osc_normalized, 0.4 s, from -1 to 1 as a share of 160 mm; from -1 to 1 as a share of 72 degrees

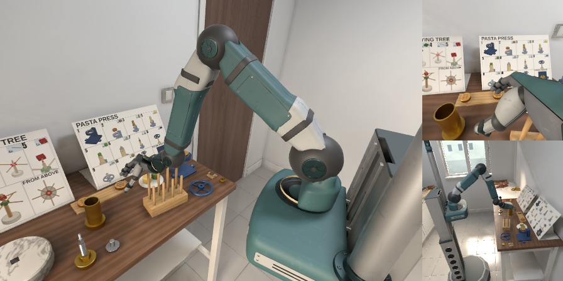R 631 62 1002, 41 51 -75, 78 -62 0, 80, tips 15 1 124, 23 94 126, 6 98 125. Base. Camera 78 519 1528, 39 -80 -45, -88 -47 8

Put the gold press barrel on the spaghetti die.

[0.144, 0.368, -0.101, 0.070, -0.054, 0.039, -0.41, 0.001, 0.016, 0.000, 0.006, -0.019, 0.001, 0.000, -0.030, 0.000, 0.000, 0.000, 0.000]
